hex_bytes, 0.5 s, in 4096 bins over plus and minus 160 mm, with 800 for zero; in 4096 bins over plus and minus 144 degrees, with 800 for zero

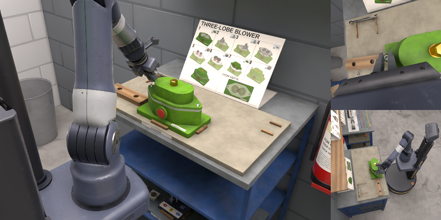R -49 533 1098, 32 82 47, 82 0 -57, 12. Base. Camera 685, 0 53 85, 100 0 0

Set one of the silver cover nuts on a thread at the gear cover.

7957FA8837FB800806FFF800800800
